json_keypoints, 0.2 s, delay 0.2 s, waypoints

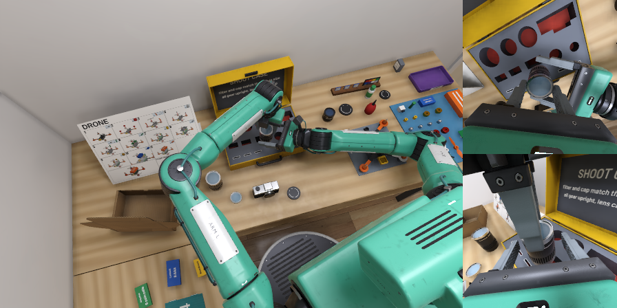R 604 -74 136, 73 60 -33, 64 -77 1, 83. L 602 -75 180, -1 -2 -100, -77 -63 2, 52. Base. Camera 189 226 1097, 39 -14 -91, -49 -87 -8
{"right": {"points": [516.9, -146.7, 175.8, 571.1, -34.8, 135.9, 637.1, -114.0, 136.5]}, "left": {"points": [603.3, -73.0, 300.1, 574.1, -97.7, 180.7, 629.8, -51.9, 179.4]}, "base": [0.0, 0.0, 0.000]}

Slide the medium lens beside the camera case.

{"right": {"points": [472.9, -187.8, 197.3, 526.4, -75.9, 156.2, 592.6, -154.9, 156.5]}, "left": {"points": [602.7, -73.5, 302.2, 577.8, -95.3, 182.7, 625.2, -55.4, 181.7]}, "base": [0.3, -0.2, 0.000]}
